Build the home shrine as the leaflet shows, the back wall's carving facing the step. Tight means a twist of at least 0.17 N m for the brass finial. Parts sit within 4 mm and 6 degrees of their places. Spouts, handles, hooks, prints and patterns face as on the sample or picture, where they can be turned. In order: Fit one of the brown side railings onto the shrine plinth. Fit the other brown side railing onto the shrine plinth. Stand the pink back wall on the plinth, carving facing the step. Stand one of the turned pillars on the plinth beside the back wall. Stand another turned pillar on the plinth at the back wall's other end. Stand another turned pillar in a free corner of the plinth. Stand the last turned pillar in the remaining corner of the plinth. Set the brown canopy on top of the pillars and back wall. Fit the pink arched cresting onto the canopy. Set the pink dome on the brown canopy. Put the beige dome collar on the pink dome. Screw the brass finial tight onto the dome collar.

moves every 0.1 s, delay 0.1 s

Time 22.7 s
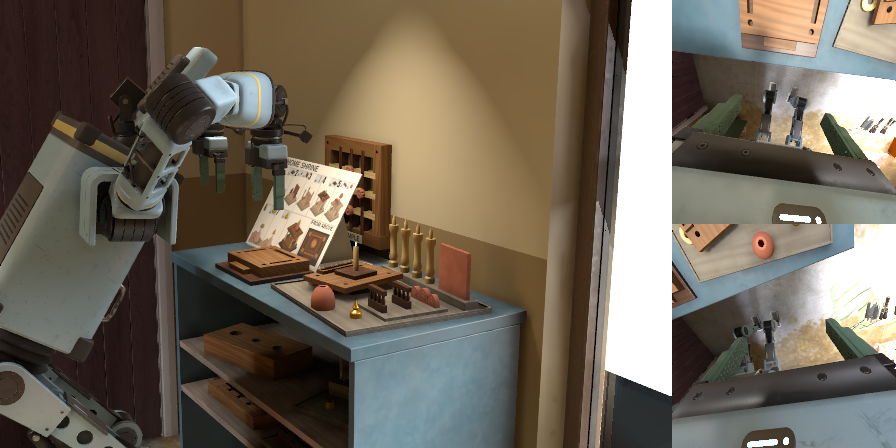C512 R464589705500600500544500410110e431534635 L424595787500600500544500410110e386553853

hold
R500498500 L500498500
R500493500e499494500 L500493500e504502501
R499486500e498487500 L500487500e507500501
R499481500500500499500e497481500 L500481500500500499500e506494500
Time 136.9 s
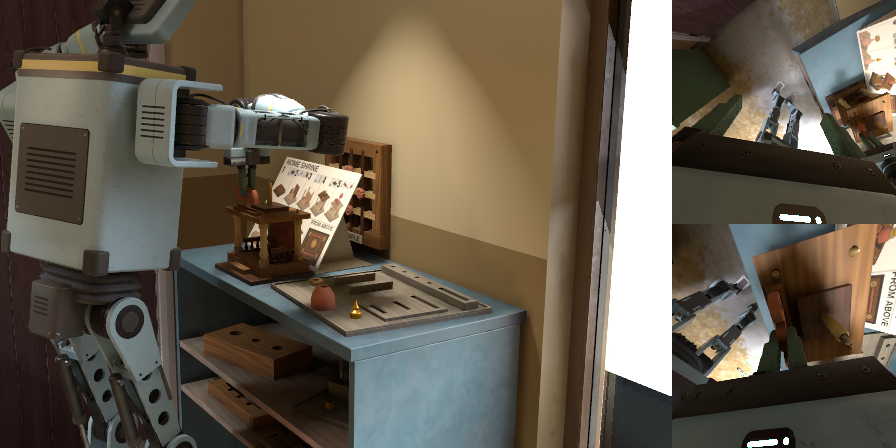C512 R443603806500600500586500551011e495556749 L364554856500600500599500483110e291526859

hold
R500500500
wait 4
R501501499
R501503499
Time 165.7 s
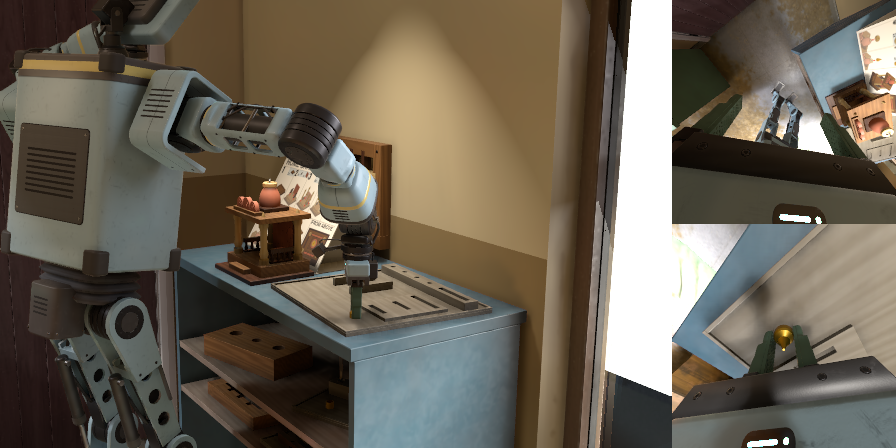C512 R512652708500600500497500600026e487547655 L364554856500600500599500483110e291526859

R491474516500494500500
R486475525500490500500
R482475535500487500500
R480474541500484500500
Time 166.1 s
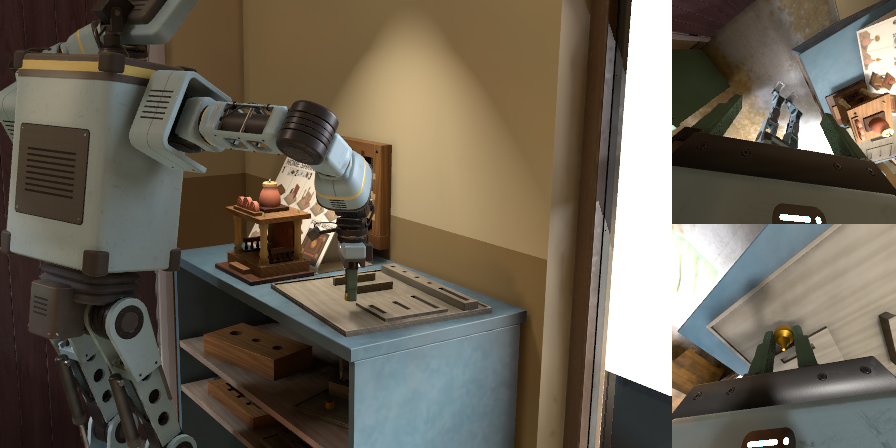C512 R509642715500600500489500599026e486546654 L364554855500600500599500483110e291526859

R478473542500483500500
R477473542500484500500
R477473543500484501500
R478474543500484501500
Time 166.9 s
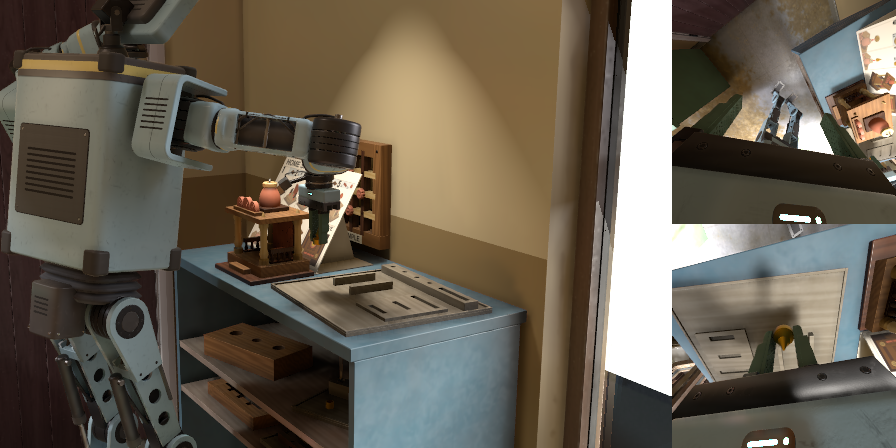C512 R491620750500600500445501584026e500553676 L364554856500600500599500483110e291526858

R478473543501484500500
R478473543500484500500
R477473543500483500500
R478473543500483500500e502491554
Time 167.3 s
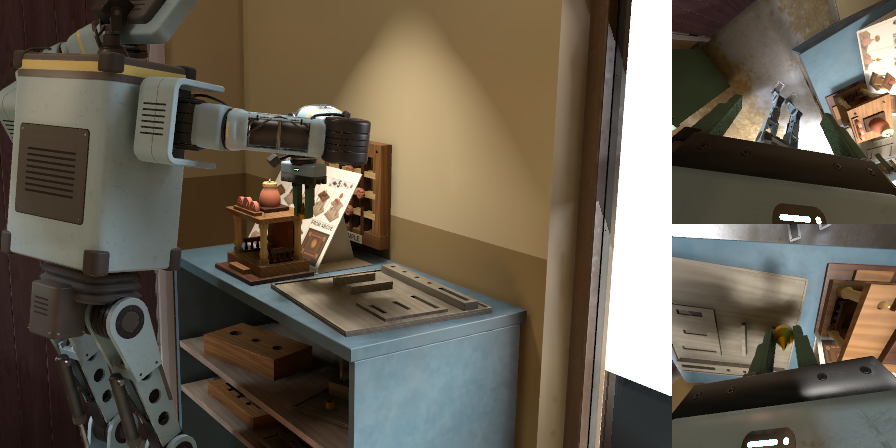C512 R480607771500600500425500566026e505554698 L364554856500600500599500483110e291526858

R478473543500484500500e499488553
R478473543500484500500e495488552
R478473543501484500500e491488550
R478473543501484500500e487487549
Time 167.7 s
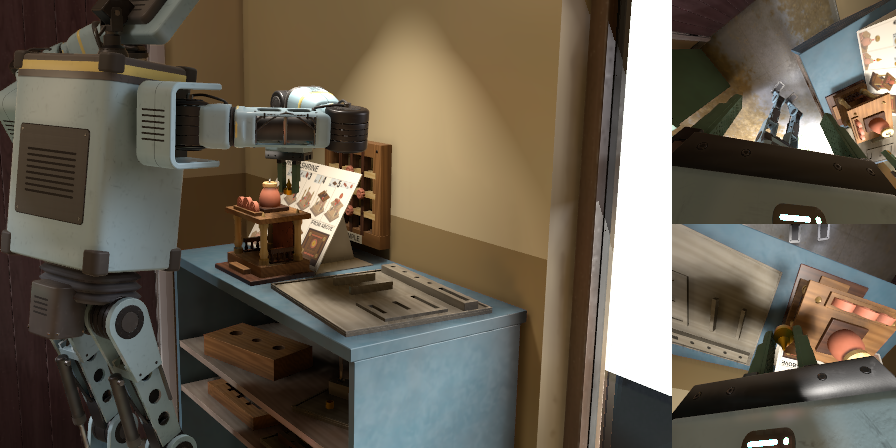C512 R470595790500600499411500545026e505550721 L364554856500600500599500483110e292526859

R478475541500485500500e484487546
R480477539500485500500e483487542
R483491532501488500500
R488507524501491499500
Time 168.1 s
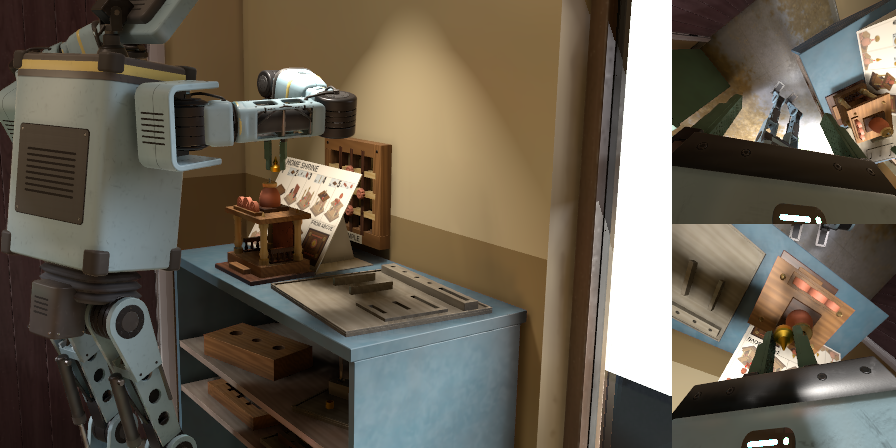C512 R461584808500600500403500523026e499544742 L364554856500600500599500483110e291526858

R494513513501495500500
R498513504500498500500
R500508500
hold
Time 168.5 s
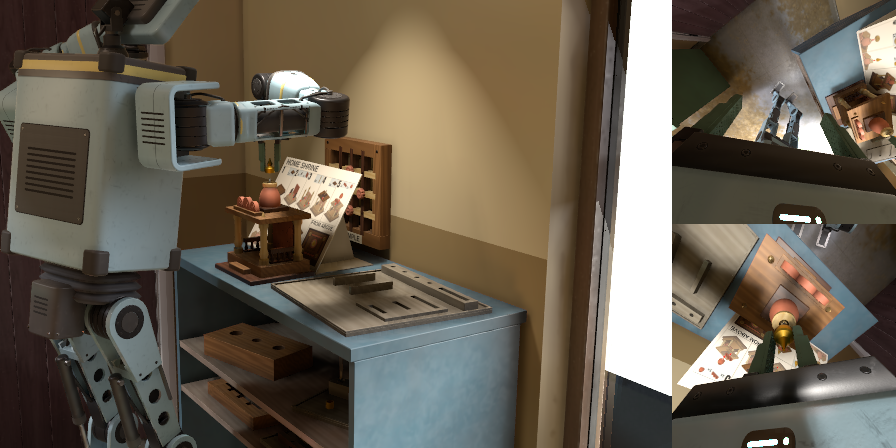C512 R458588814500600500401500514026e496546748 L364554856500600500599500483110e291526859

hold
hold
hold
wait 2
R500503499
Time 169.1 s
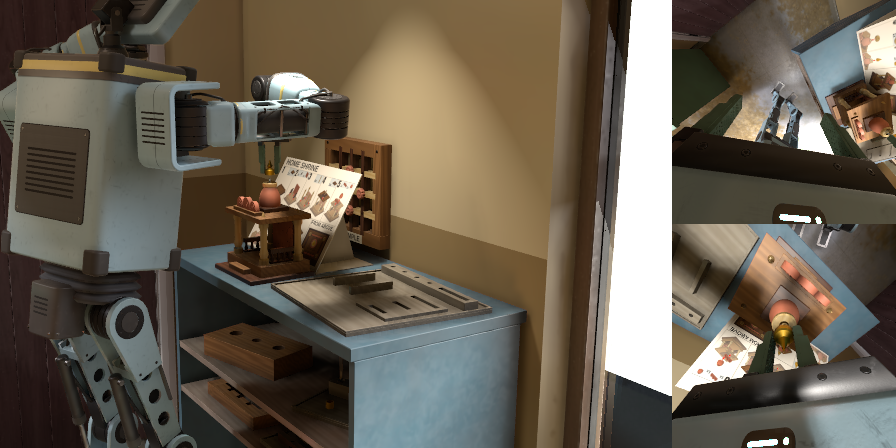C512 R457588814500600500401500514026e496546748 L364554856500600500599500483110e291526859

R499506499499500501500
R499508499
R500507500
R500507500
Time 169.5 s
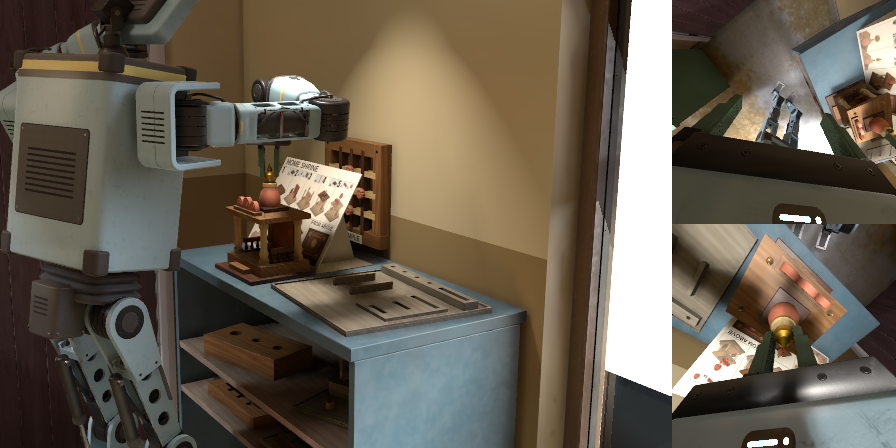C512 R457591814499600499401500514026e496547748 L364554856500600500599500483110e291526859

R500506500
R500504500
hold
hold
R500502500500516500500
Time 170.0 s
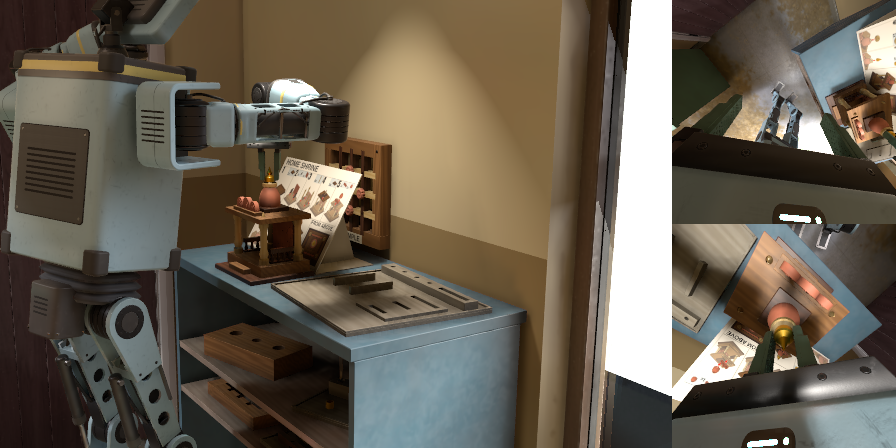C512 R457593814500600499401500514026e496549748 L364554856500600500599500483110e291526859

R500502500500533500500
R500502500500546500500e501499499
R500502500500553500500
R500502500500557500500
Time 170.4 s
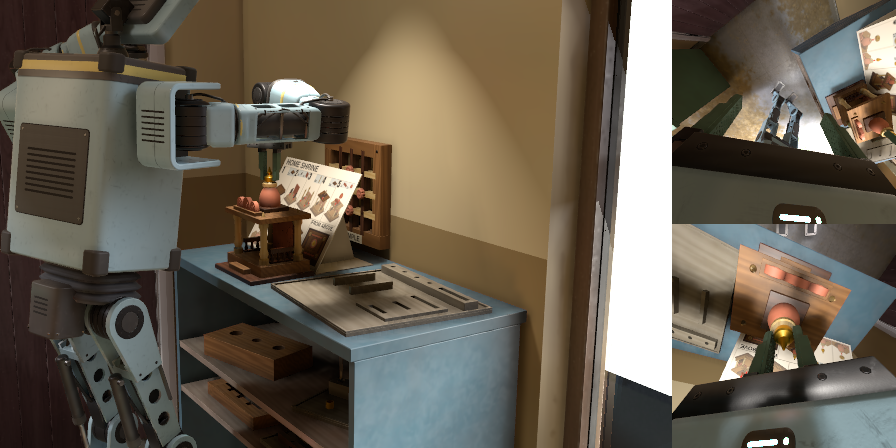C512 R457593814499600499415500553026e496549748 L364554856500600500599500483110e291526859

R500502499500557500500
R500502499500557500500e500499498
R500502499500557500500
R500502499500557499500
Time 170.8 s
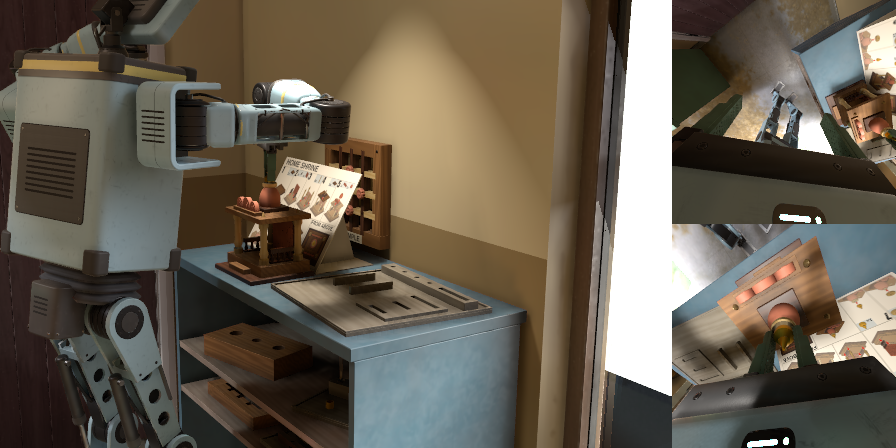C512 R457593814499600500482500598026e496549747 L364554856500600500599500483110e291526859

R500502499499557499500
R500502499500556500500e501499500
R500502499500556500500
R500502499500557500500
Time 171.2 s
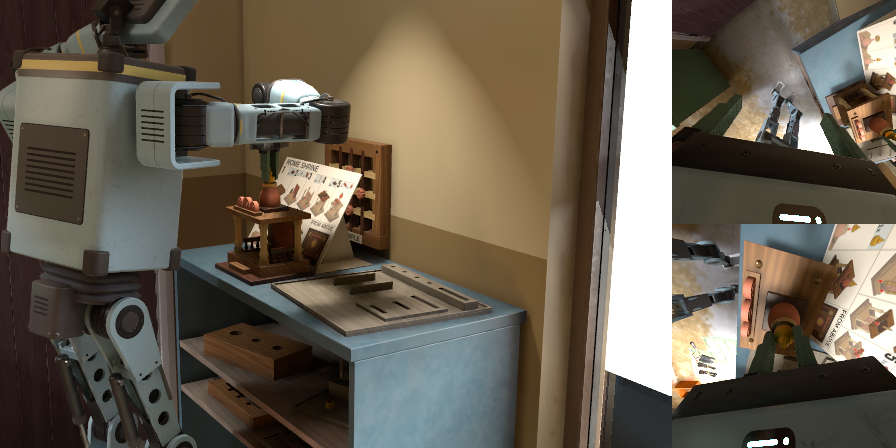C512 R457593814499600501562500579026e496548747 L364554856500600500599500483110e291526859

R500502499500557500500e500499500
R499502499500557500500
R499502499500557500500
R499502499500556500500
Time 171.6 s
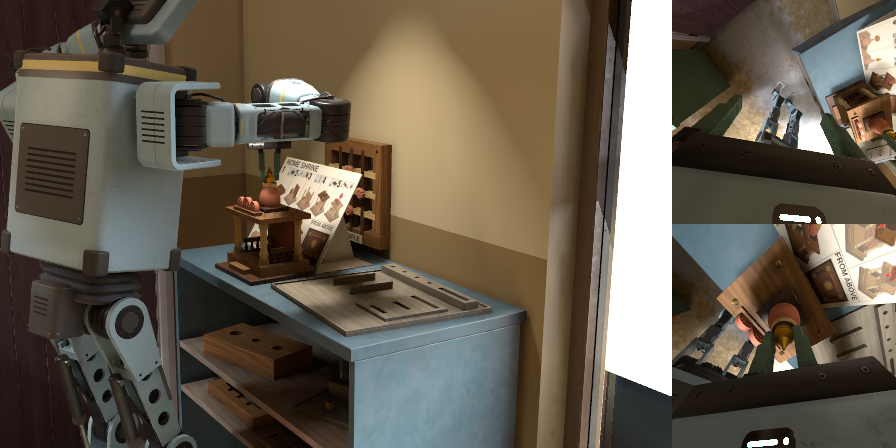C512 R457593814500600501600500505026e496548747 L364554856500600500599500483110e291526859

R499502499500556500500e499499501
R499502499500557500500
R499502499499557500500
R499502499499557500500
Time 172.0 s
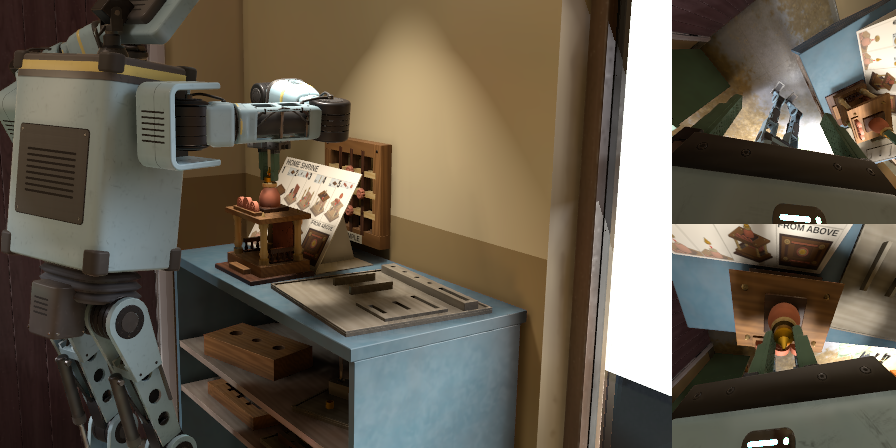C512 R457593814501600501571500429026e496548747 L364554856500600500599500483110e291526859

R499502499499555500500e499499501
R499502499499550500500
R499502499499540500511
R500502499499524500500
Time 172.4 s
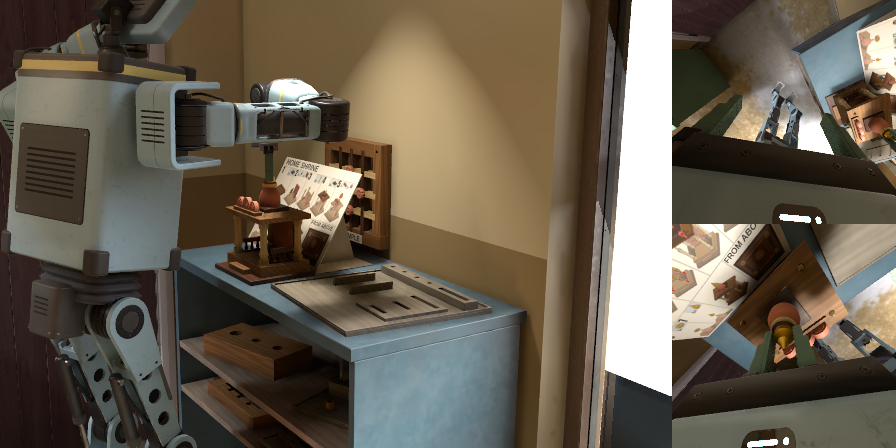C512 R457593814501600500498500400026e496548748 L364554856500600500599500483110e291526858

hold
R500500500
R499500500500497500500
R499500500500484500500
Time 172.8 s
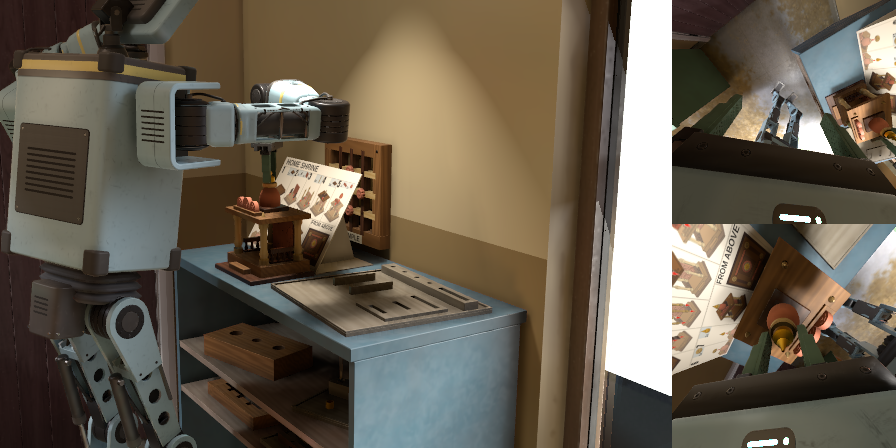C512 R457594814501600499477499403037e496548748 L364554856500600500599500483110e291526858

R500500500500468500500
R500500500500455500500e501498499
R500500500500448500500
R500500500500444500500
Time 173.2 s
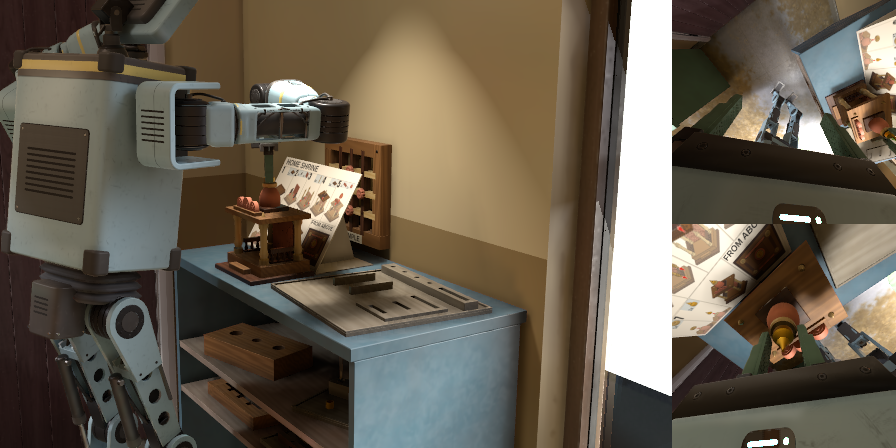C512 R457594814501600500519500402037e496548748 L364554856500600500599500483110e291526858

R500500500500443500500
R500500500500443501500e501499499
R501500500500444501500
R501500500500443500500
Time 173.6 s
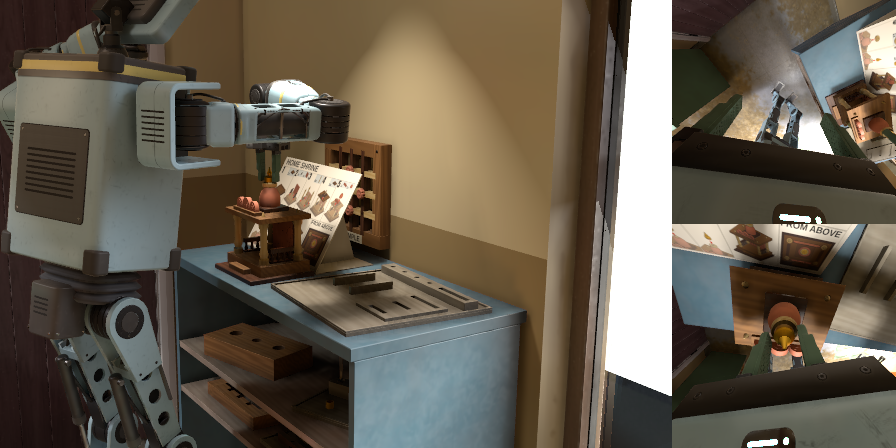C512 R457594814501600501580500440037e496548747 L364554856500600500599500483110e291526859

R500500500500443500500
R500500500500443500500e500498500
R500500500500444500500
R500500500500443500500
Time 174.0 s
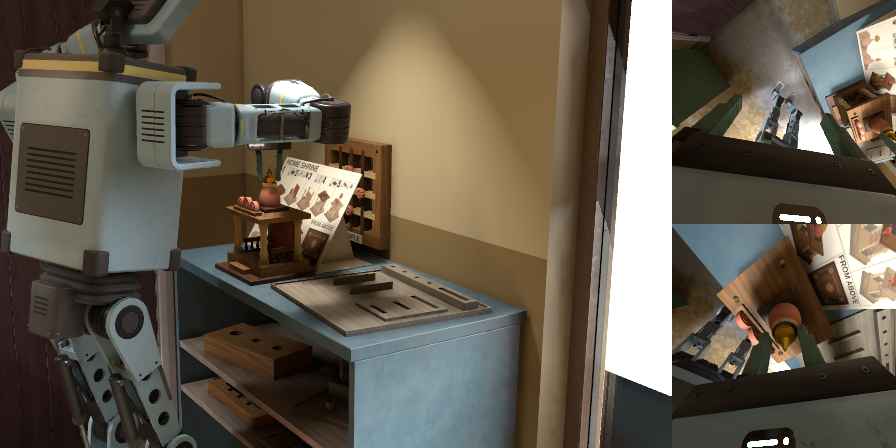C512 R457594814499600501595500531037e496549747 L364554856500600500599500483110e291526859

R500501500500443500500
R500500500500444500500e499498500
R500500500500444500500
R500500500500443500500
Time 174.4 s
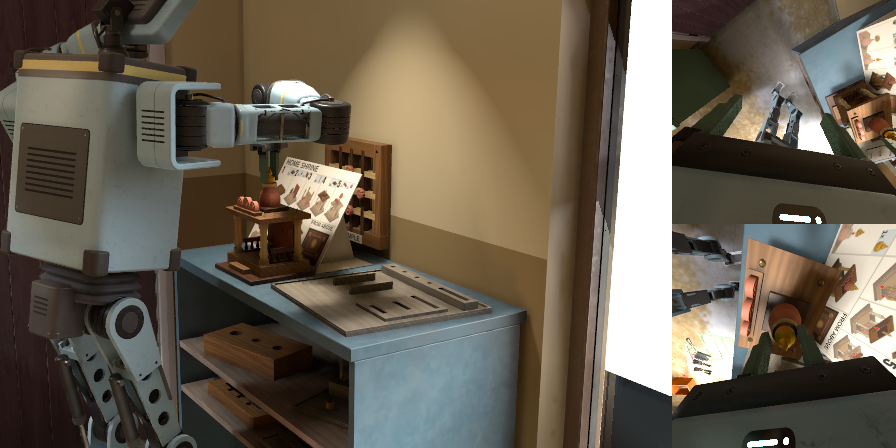C512 R457594814499600500540500592037e496549747 L364554856500600500599500483110e291526859

R500502500500443500500
R500500500500442500500e500498501
R500499500500443500500
R500499500500444500500
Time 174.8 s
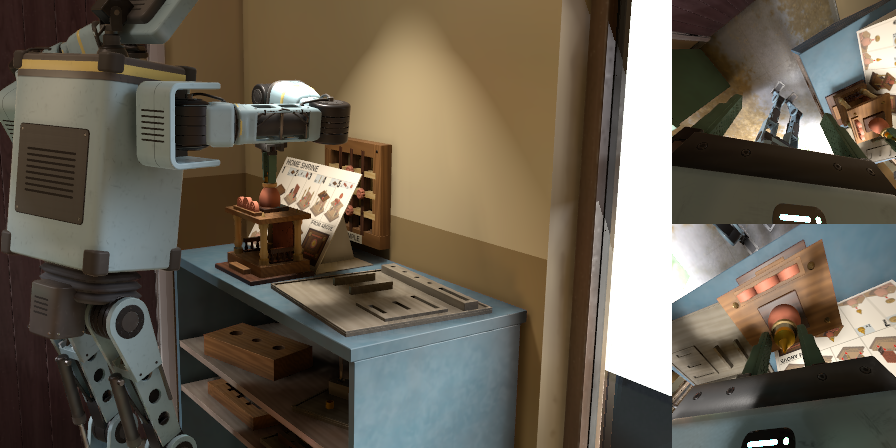C512 R457594814499600500467500594037e496549747 L364554856500600500599500483110e291526858

R500500500500445500500
R500501500500450500500
R500500500500459501500e500498500
R500500500500476501500
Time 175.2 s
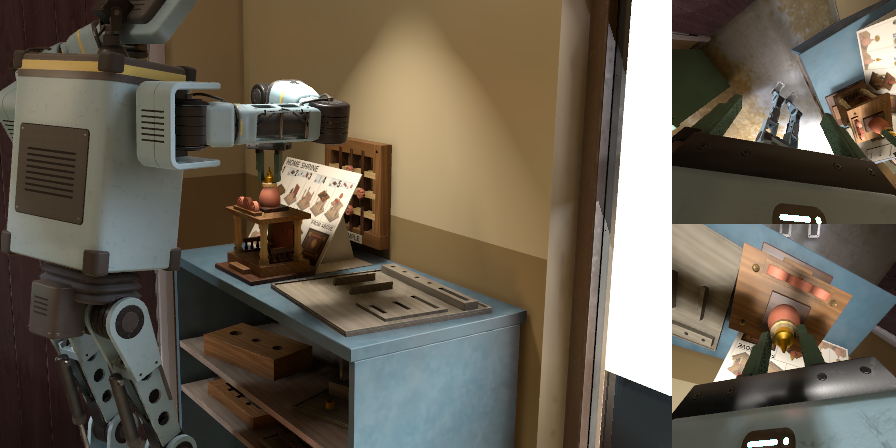C512 R457594813500600499405500531037e496549748 L364554856500600500599500483110e291526858

hold
hold
hold
R500499501500500500463
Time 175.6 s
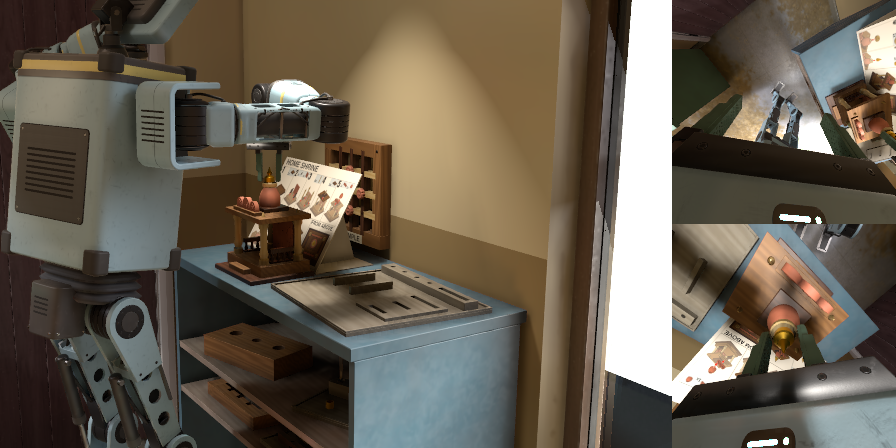C512 R457594813499600499401499510037e496549748 L364554856500600500599500483110e291526859

R500498501500503500500
R500498501500516499500
R500498501500532499500
R500499500500545500500
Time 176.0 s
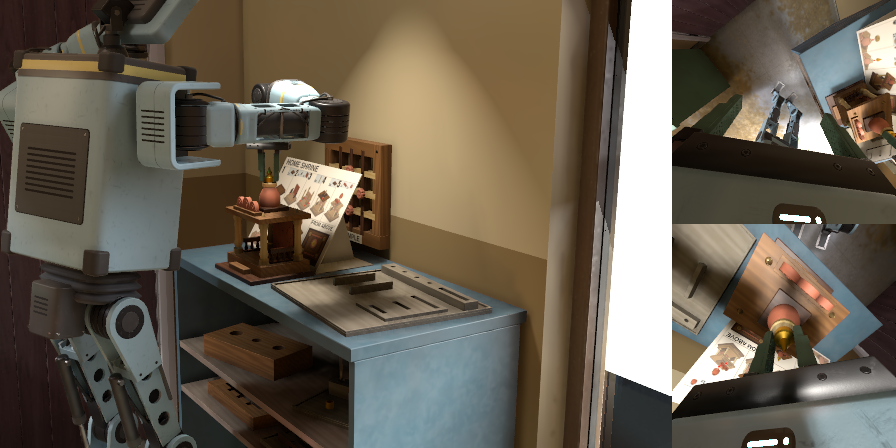C512 R457594814499600499401499515026e496549748 L364554856500600500599500483110e291526859

R501499500500553500500e501498499
R501499500500556499500
R500499500500556499500
R500499500500557499500
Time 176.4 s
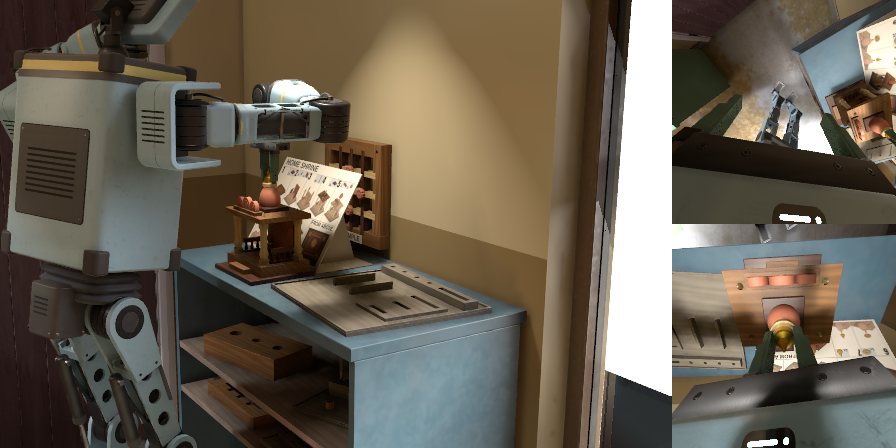C512 R457593814498600499441500581026e496549748 L364554856500600500599500483110e291526859

R500499500500557499500e500497499
R501499500500557499500
R501499499499557500500
R500499500499557500500
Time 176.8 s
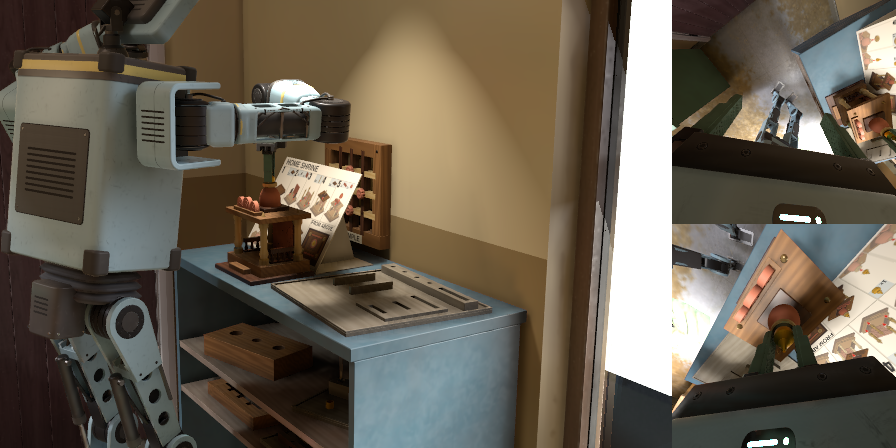C512 R457593814499600501523499597026e496548747 L364554856500600500599500483110e291526858

R500499499499556500500e500497501
R500499499500556499500
R500499499500557500500
R500499499499557500500
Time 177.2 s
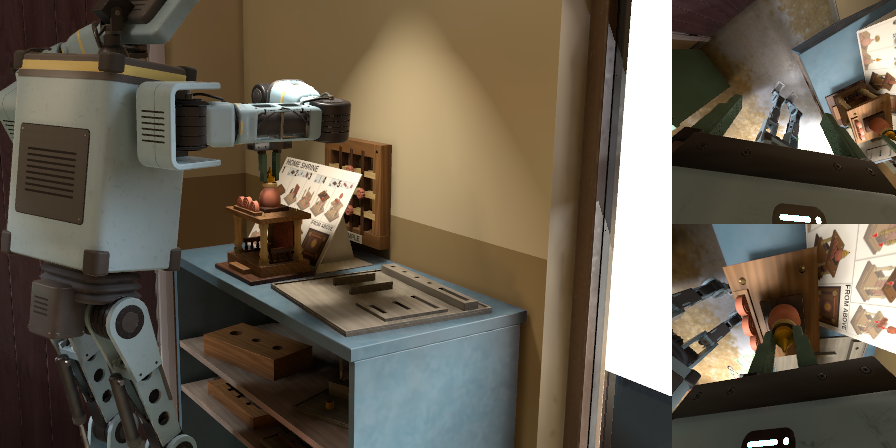C512 R457594814500600501588500548026e496548747 L364554856500600500599500483110e291526859

R500499500499557500500e499497502
R500499500499557500500
R500499500500557500500
R500499499500557500500
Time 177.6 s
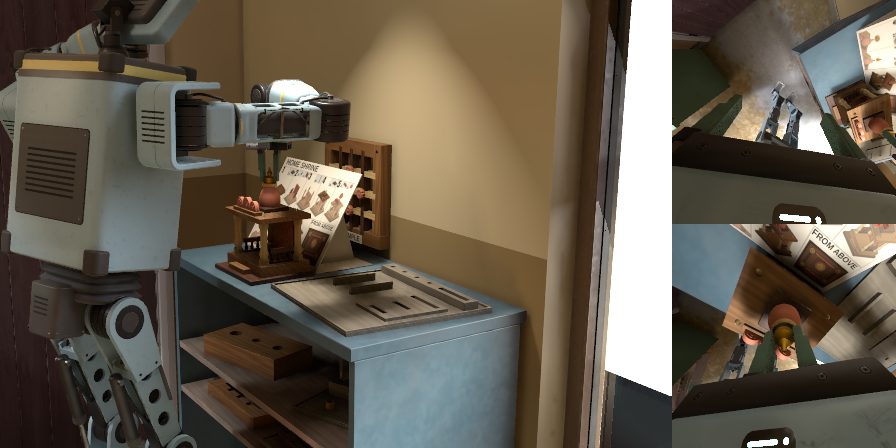C512 R457594814500600501597500476026e496548747 L364554856500600500599500483110e291526859

R499499499500557500500e499497501
R499499500500557500500
R500499500500555500500
R500499500500549500500
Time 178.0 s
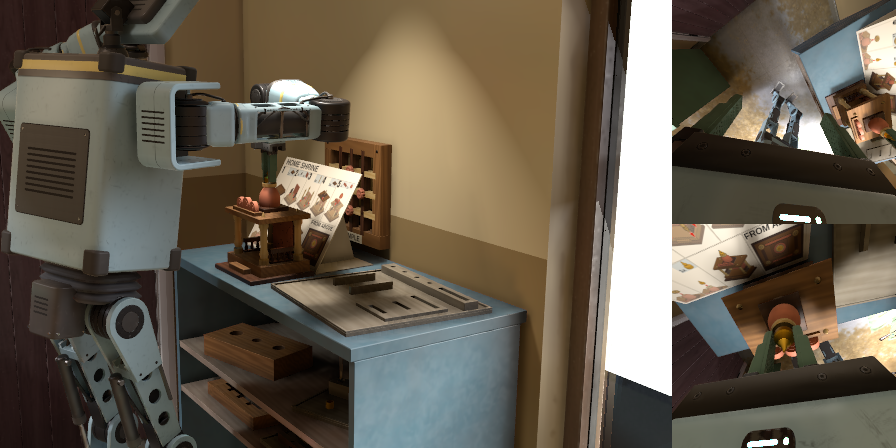C512 R457594814501600500535500407026e496548748 L364554856500600500599500483110e291526858

R500499500500541500511
R500499500500524500500e500496501
hold
hold
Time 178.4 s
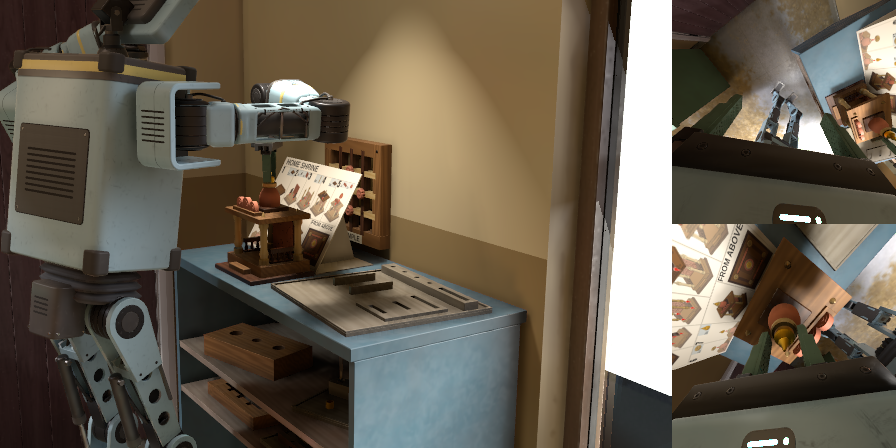C512 R457593814500600500478500402037e496548748 L364554856500600500599500483110e291526859

R500500500500497500500
R500500500500484500500
R500500500500469500500
R500500500500455500500
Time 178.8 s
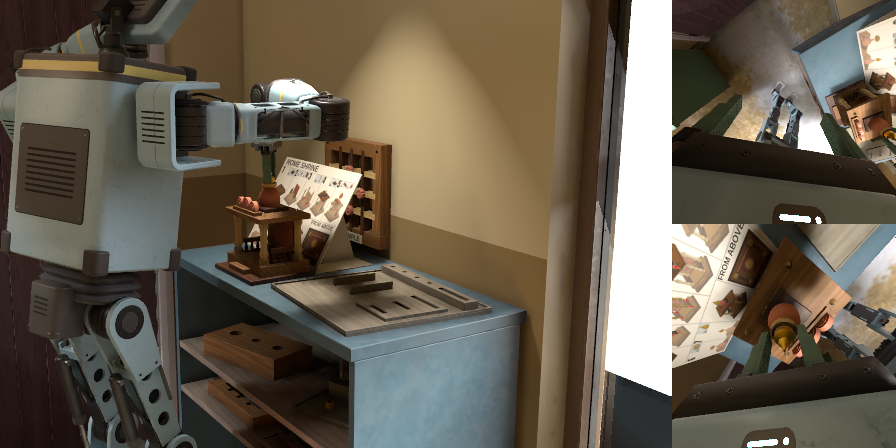C512 R457593814500600500487500401037e496548748 L364554856500600500599500483110e291526859

R500500500500447500500
R500500500500444500500e500498499
R500500500500444500500
R500499500500443500500
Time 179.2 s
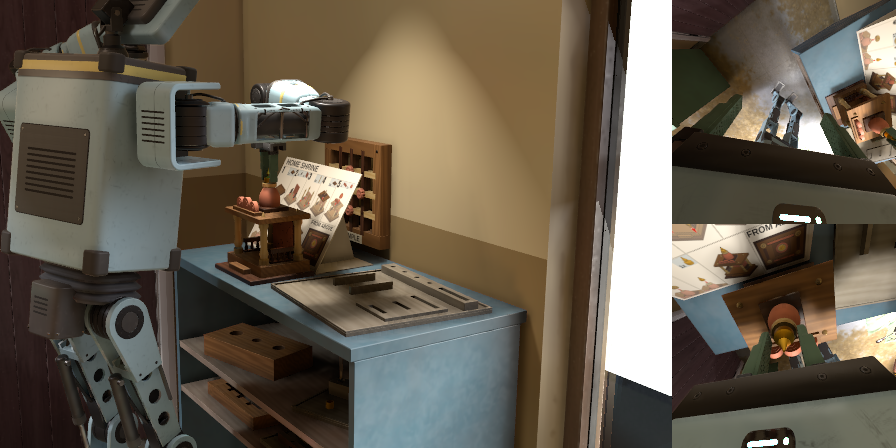C512 R457594814501600500557500418037e496548748 L364554856500600500599500483110e291526859

R500500499500443500500
R500500500500443500500
R500500500500443500500e500498500
R500500500500443500500
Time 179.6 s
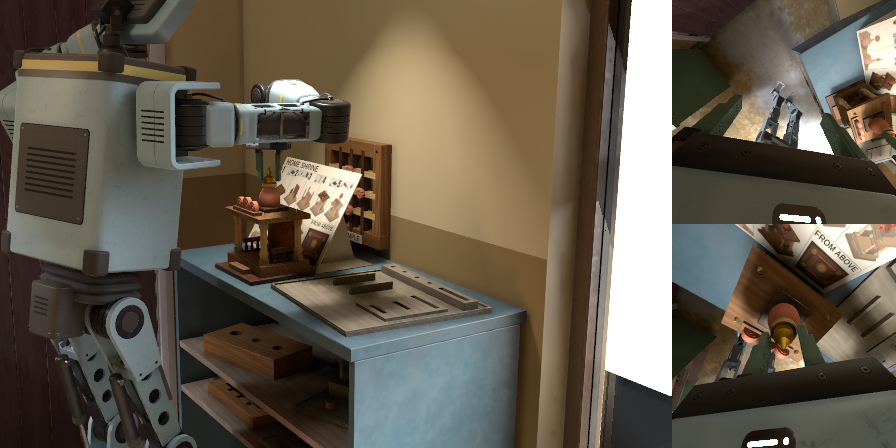C512 R457593814500600501599500489037e496549747 L364554856500600500599500483110e291526859

R500500500500443500500
R500500500500443500500
R500500500500443500500e500498501
R500500500500443500500
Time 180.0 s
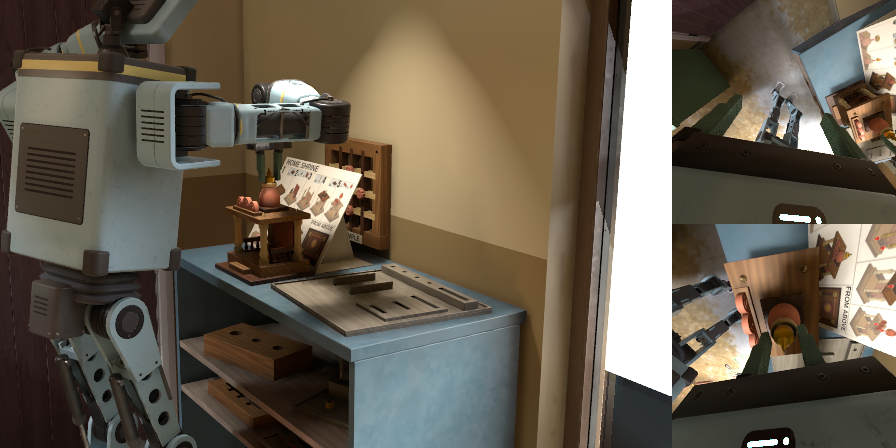C512 R457593814499600501574500567037e496549747 L364554856500600500599500483110e291526859

R500500500500443500500
R500500500500443500500
R500500500500444500500e499498501
R500500500500443500500
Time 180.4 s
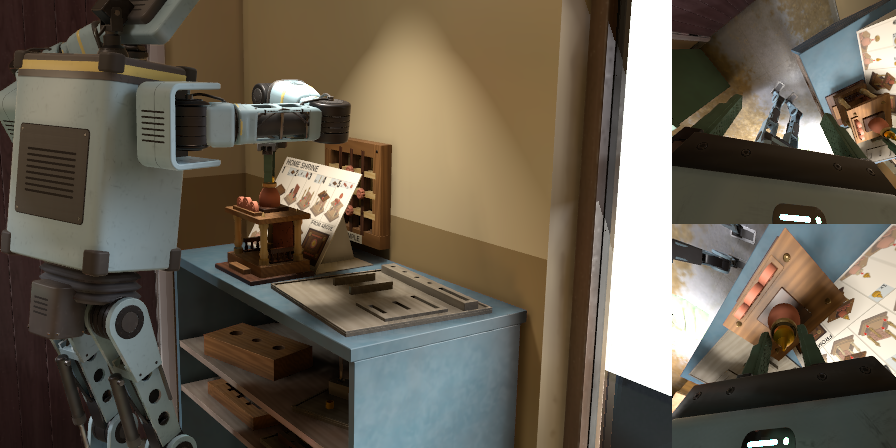C512 R457593814499600500498500600037e496549747 L364554856500600500599500483110e291526859

R500499501500443500500
R500500500500443500500
R500500500500444500500
R500500500500450500500e500498500
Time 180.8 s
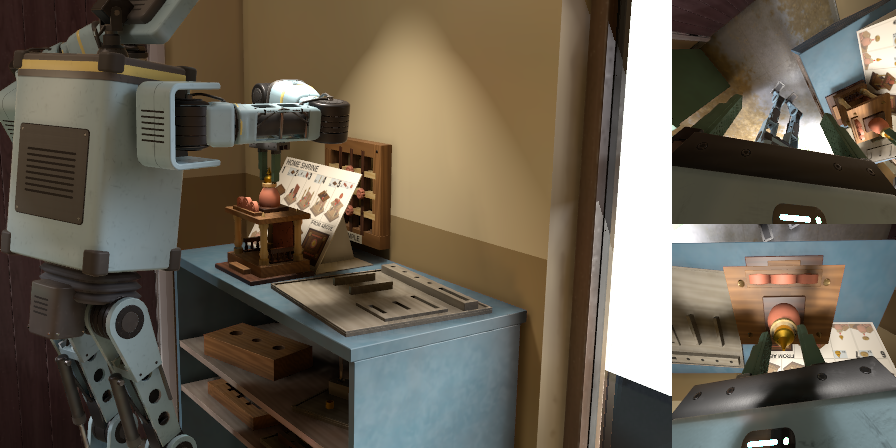C512 R457593814499600499424500565037e496549748 L364554856500600500599500483110e291526859

R500500500500460500500
R500500500500476500500
hold
hold
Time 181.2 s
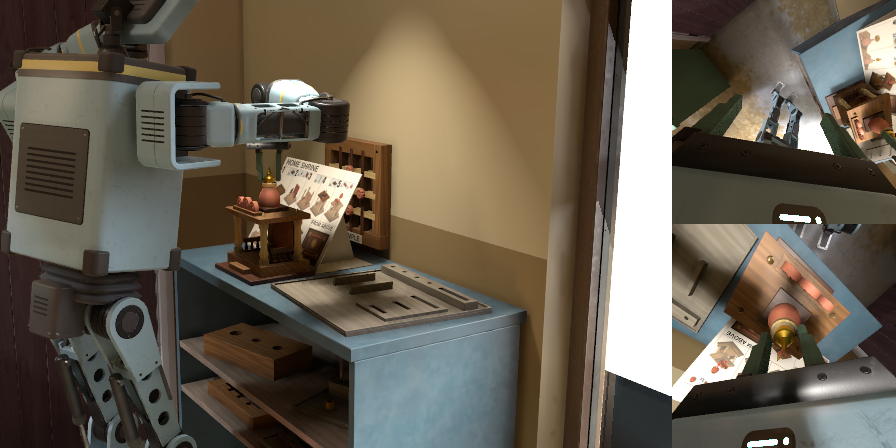C512 R457593814500600499401500511037e496549748 L364554856500600500599500483110e291526859

hold
R500500500500500500463
hold
hold
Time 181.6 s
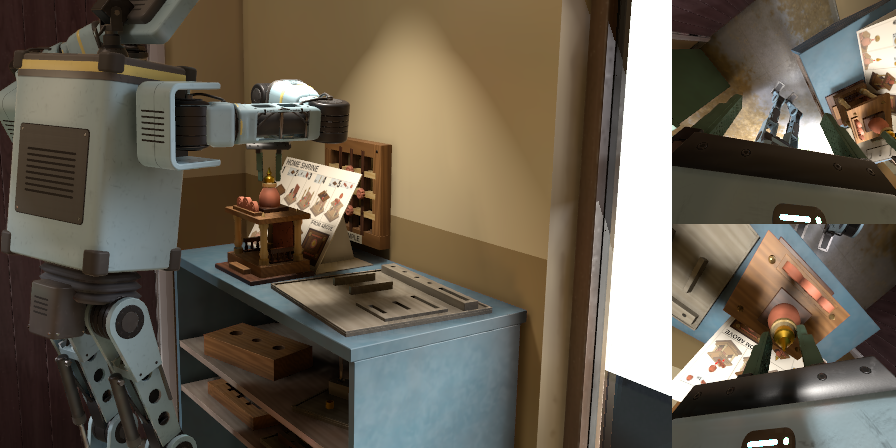C512 R457593814500600499400500510028e496549748 L364554856500600500599500483110e291526859

hold
R500499500500509500500
R500499500500525500500
R500500500500539500500
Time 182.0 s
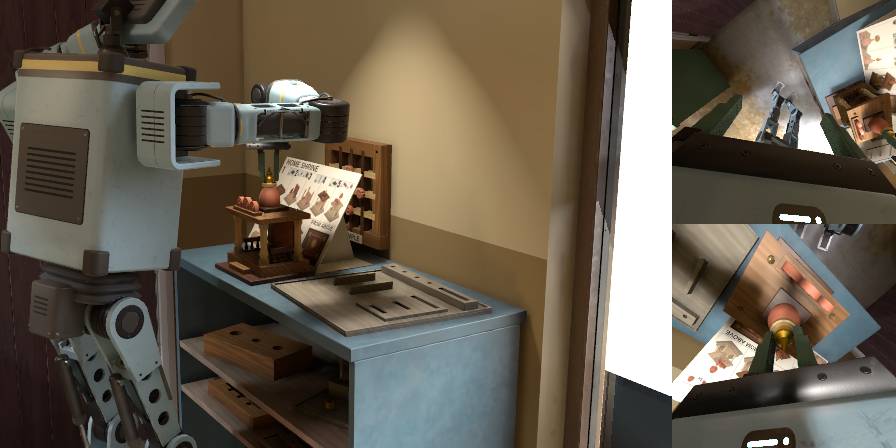C512 R457593814500600499401500511026e496549748 L364554856500600500599500483110e291526859

R500500500500549500500e501498498
R500500500500555500500
R500500500500557500500
R500500500500557500500
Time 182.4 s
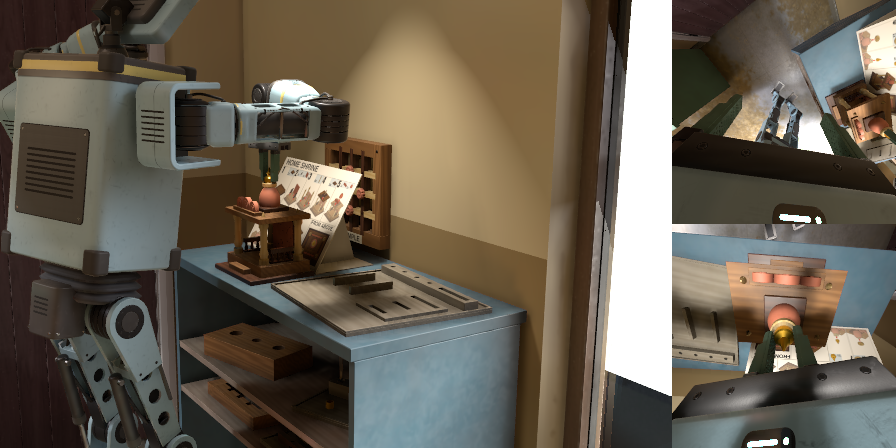C512 R457594814499600499433500574026e496549748 L364554856500600500599500483110e291526858

R500500500500556499500e501498499
R500500499500557499500
R500500499500557499500
R500500500500557499500e500498499
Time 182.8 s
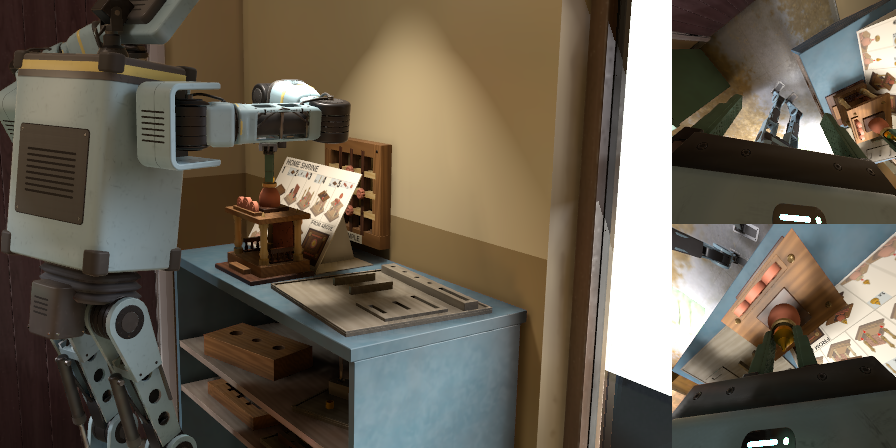C512 R457594814499600500501500600026e496549747 L364554856500600500599500483110e291526859

R500500500500557500500
R500500500500556500500
R500500500500557499500
R500500499500557499500e500497500
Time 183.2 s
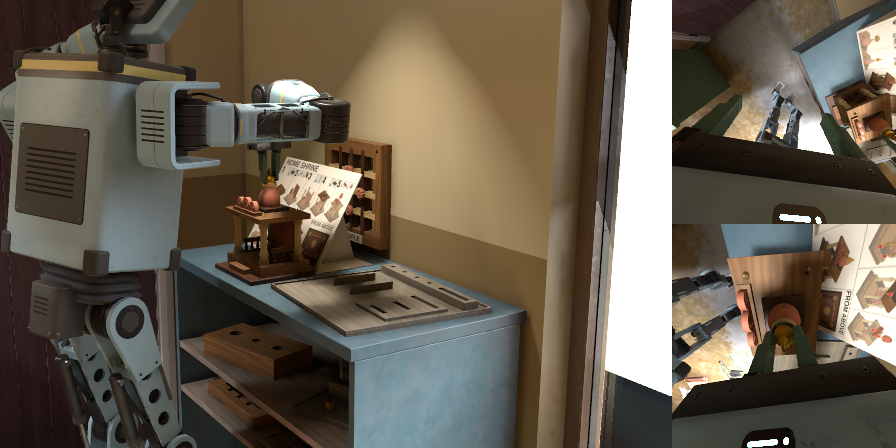C512 R457594814499600501582500557026e496549747 L364554856500600500599500483110e291526858

R500500499500556499500
R500500499500556499500
R500500500500557500500
R500500500500557500500e500498502
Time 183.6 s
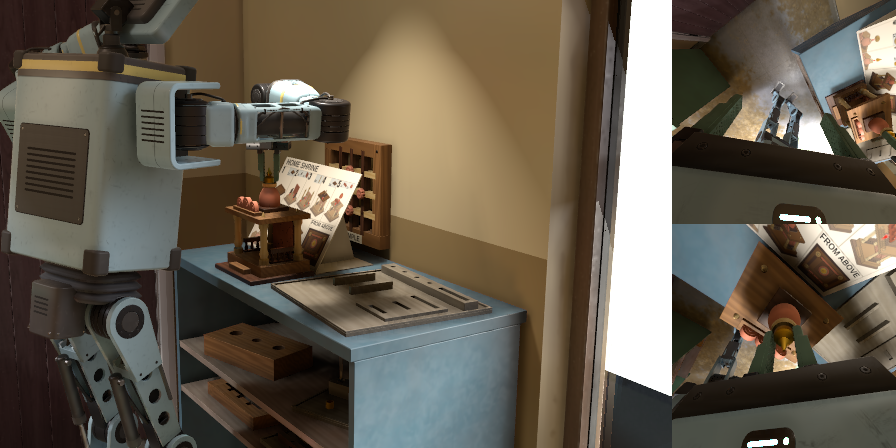C512 R457594814500600501597500476026e496548747 L364554856500600500599500483110e291526858

R500500499499557499500
R500500499499557499500
R500500499499557499500
R501500499499554499500e499497501
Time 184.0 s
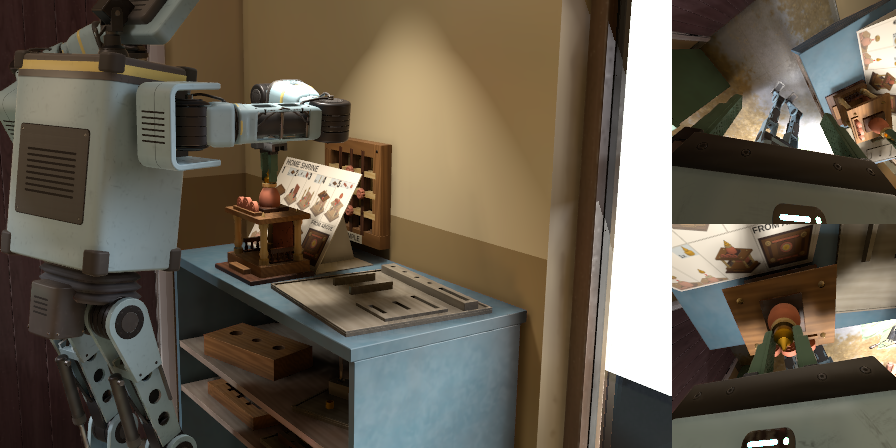C512 R457594814500600501546500411026e496548747 L364554856500600500599500483110e292526859

R501500499499547499500
R501500499499532500511
R500500499499515500500
hold
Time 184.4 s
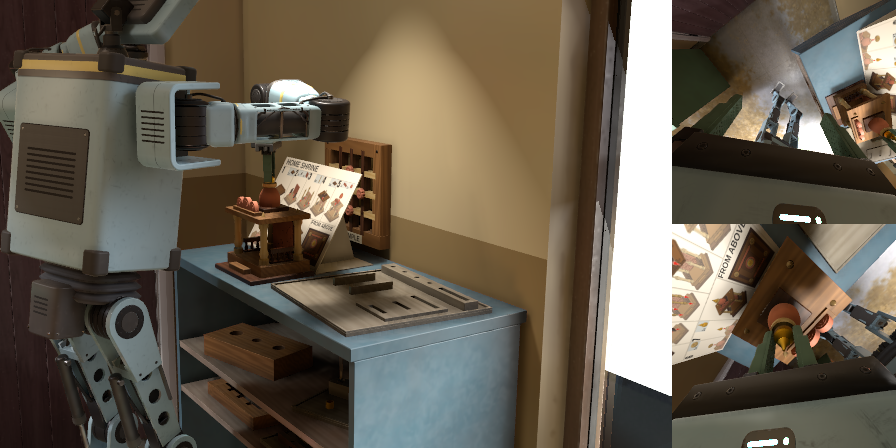C512 R457594814500600500481500402029e496548747 L364554856500600500599500483110e291526859

hold
R500500500500491500500
R500500500500476500500
R500500500500461500500
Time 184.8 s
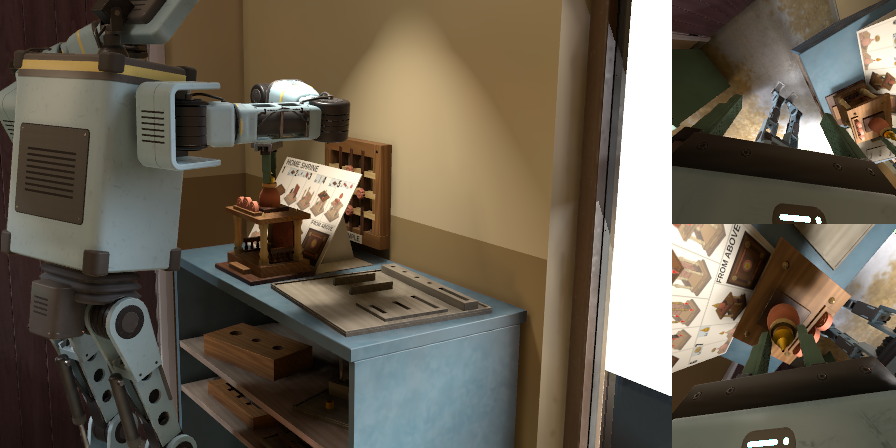C512 R457594813500600499482500402037e496548748 L364554856500600500599500483110e291526859

R500500500500450500500e500498500
R500500500500445500500
R500500500500444500500
R500500500500443500500
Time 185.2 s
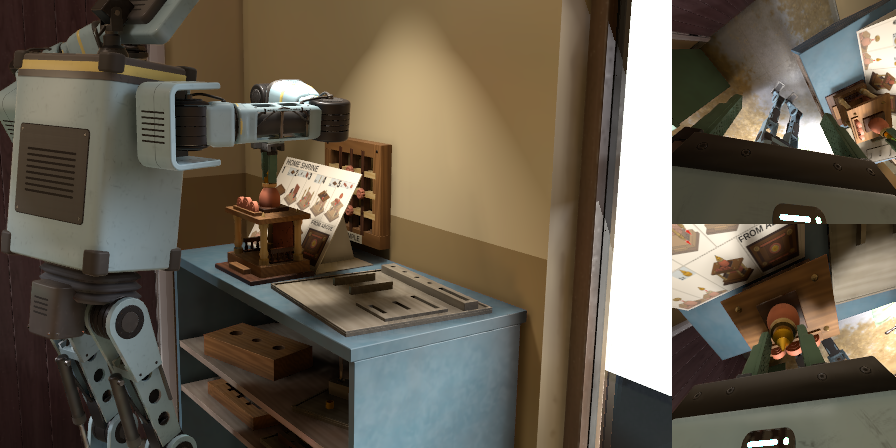C512 R457594813501600500549500413037e496548747 L364554856500600500599500483110e291526859

R500500500500443500500e500499499
R500500500500443500500
R500500500500443500500
R500501500499444500500
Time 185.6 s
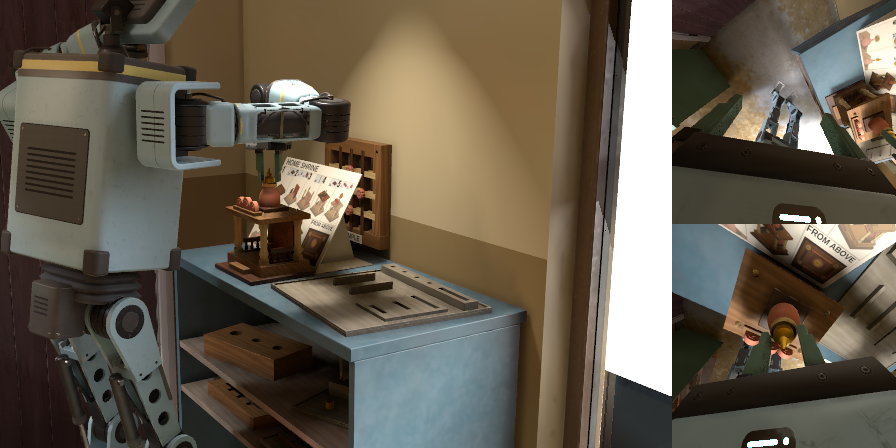C512 R457593813500600501598500479037e496548747 L364554856500600500599500483110e291526858

R501500501500444500500e500498500
R500499501500443500500
R500499500500443500500
R500500500500443500500
